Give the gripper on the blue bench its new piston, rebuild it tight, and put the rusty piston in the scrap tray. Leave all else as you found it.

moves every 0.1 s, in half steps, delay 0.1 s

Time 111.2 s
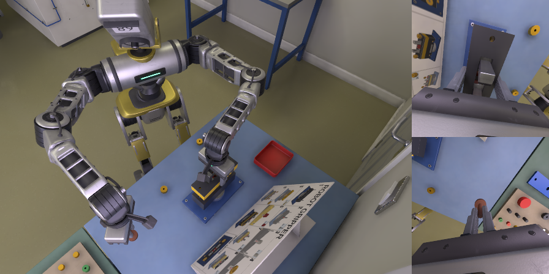C554 R446695308500600500499500400011e398645362 L508709359500600500427500569058e540660423

hold
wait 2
L499494501
L499500501
L499504501
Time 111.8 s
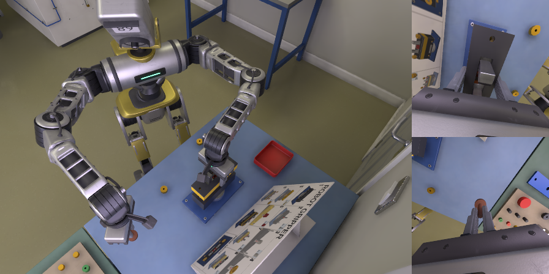C554 R446695308500600500499500400011e398645362 L508710359500600500427500569058e540660423

L501504501
L501502501
L499504501
L499504501
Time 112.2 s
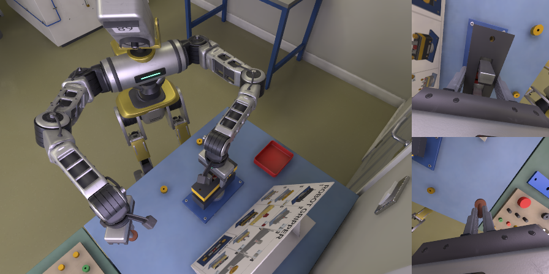C554 R446695308500600500499500400011e398645362 L508713359500600500427500569058e540662423

L499504501
L500504500
L500504500
L500504500
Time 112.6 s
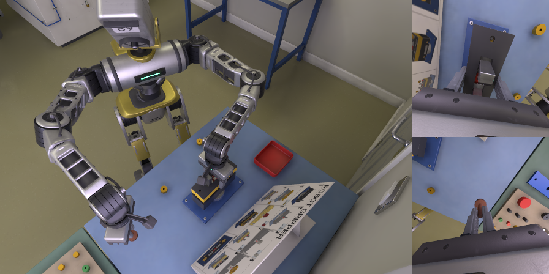C554 R446695308500600500499500400011e398645362 L508715358500600500427500569058e540663423

L499504501
L499504501
L500504503
L500504503
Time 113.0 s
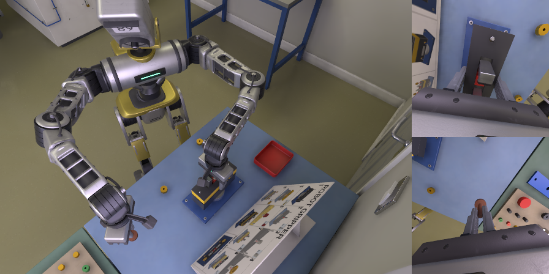C554 R446695308500600500499500400011e398645362 L508718358500600500427500569058e540664423

L499502501
hold
hold
L500500500500500500516
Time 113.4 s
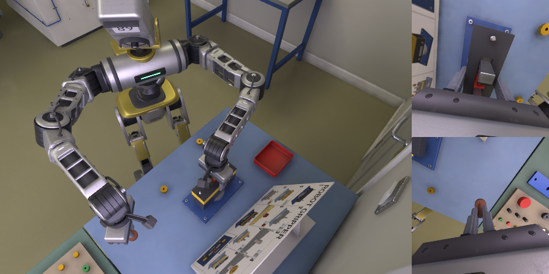C554 R446695308500600500499500400011e398645362 L508719359500600500427500569058e540665423

hold
hold
hold
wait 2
L500492503
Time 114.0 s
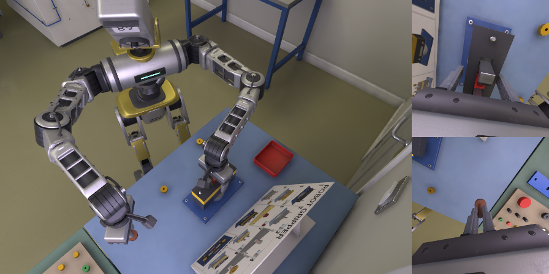C554 R446695308500600500499500400011e398645362 L508719358500600500427500569074e540665423

L500466500
L500438500
L499420501
L496414501500496500466
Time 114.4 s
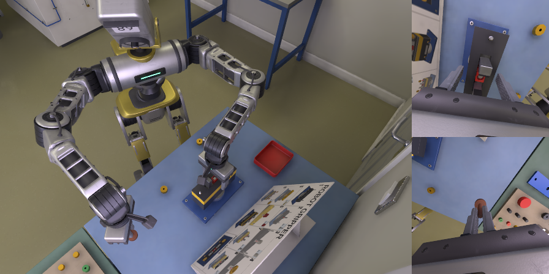C554 R446695308500600500499500400011e398645362 L508712359500600500427500569074e540661423

L483424499500482500500
L463442501500468500500
L435468502500462500500
L412490503500460500500e459480478
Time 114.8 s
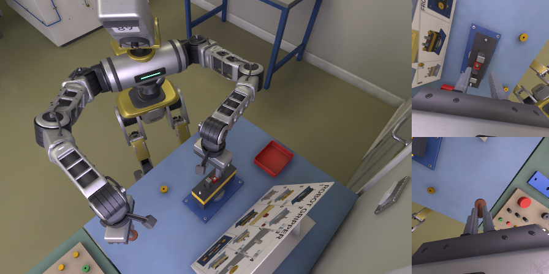C554 R446695308500600500499500400011e398645362 L504696359500600500419500559040e537654422

L403500503500462500500
L403500503500462500500
L406502503500460500500
L412510503500460500500
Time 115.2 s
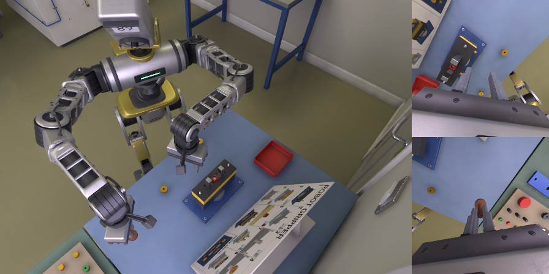C554 R446695308500600500499500400011e398645362 L481695359500600500405500530040e523650415

L423520504500462500500
L435532502499462501500
L449544502499460501500
L462558502500460500500
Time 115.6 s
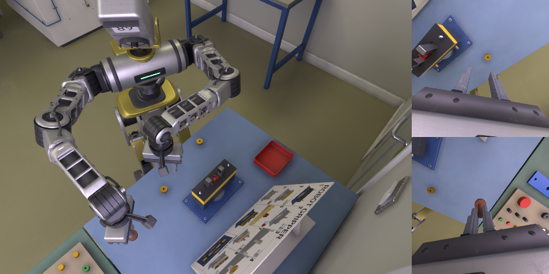C554 R446695308500600500499500400011e398645362 L467699360500600500400500504040e516651412

L474572501500462500500
L484582500499462501500
L494588500499462501500
L500588500501464501500
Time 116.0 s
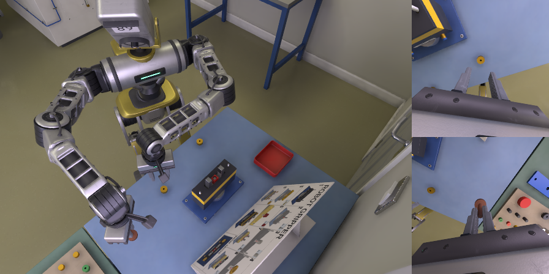C554 R446695308500600500499500400011e398645362 L460716360500600500404500472040e513660409

L500572500500472500500
L500548500500480500500
L500522500
hold
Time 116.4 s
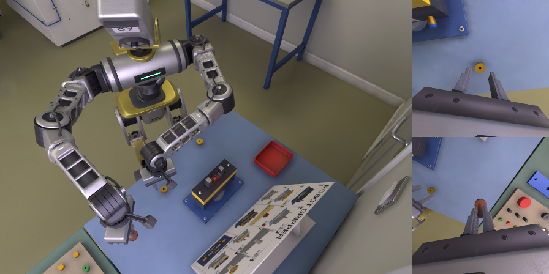C554 R446695308500600500499500400011e398645362 L460729360500600500411500455040e513665409

L500500500
hold
L500504500
L501520501
L501534501
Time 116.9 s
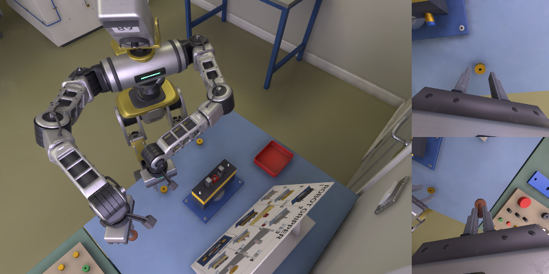C554 R446695308500600500499500400011e398645362 L460731360500600500411500454040e513666409

L500532500
L500524500
L500512500
L500504500500498500474
